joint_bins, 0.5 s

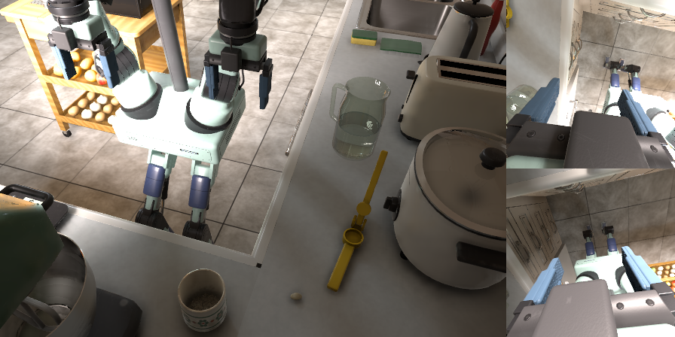R joints -65 27 -25 53 -10 108 37, 295 37 1193, 0 0 -100, 0 -100 0, 94. L joints 14 -7 11 72 -18 104 -12, 256 345 1186, 0 0 -100, 0 -100 0, 94. Torso joints 282. Camera 862 561 1610, -69 -21 -70, -30 95 2

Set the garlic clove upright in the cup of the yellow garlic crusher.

139 127 146 126 122 132 133 255 118 129 121 127 125 131 129 255 143
